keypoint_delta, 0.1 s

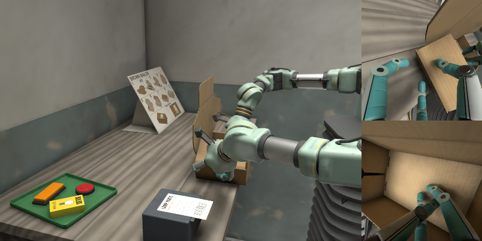R 176 435 1004, -35 86 -37, 49 50 71, 30, tips 0 34 130, 12 14 154, -16 7 156. L 89 388 817, -22 62 75, 20 -72 66, 61, tips 0 39 147, 34 -20 147, -33 -19 147. Base. Camera 1286, 0 29 96, 100 0 0

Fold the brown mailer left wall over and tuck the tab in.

R501517500494492485516511514t500499500i507520502m493510502 L510486539499524491493514470t500500499i500500500m499500500 B500500500
